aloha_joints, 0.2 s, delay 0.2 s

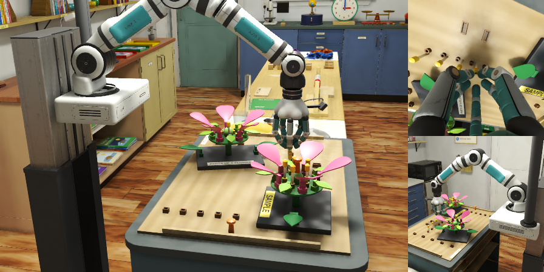R joints -3 48 80 0 52 130, 692 38 110, 0 0 -100, -60 -80 0, 21, tips 0 -19 147, 18 -6 146, 11 15 147, -11 15 146, -18 -6 146. Torso joints 786. Base. Camera 770 -1396 634, -23 92 -33, 97 23 -3
[-0.058, 0.837, 1.396, 0.002, 0.909, 2.266, 0.13, 0.000, -0.019, 0.147, 0.018, -0.006, 0.146, 0.011, 0.015, 0.147, -0.011, 0.015, 0.146, -0.018, -0.006, 0.146, 0.786, 0.000, 0.000, 0.000]

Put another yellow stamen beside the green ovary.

[-0.058, 0.879, 1.393, 0.002, 0.870, 2.267, 0.14, 0.000, -0.019, 0.147, 0.019, -0.007, 0.147, 0.011, 0.015, 0.147, -0.011, 0.015, 0.146, -0.019, -0.006, 0.146, 0.786, 0.000, 0.000, 0.000]
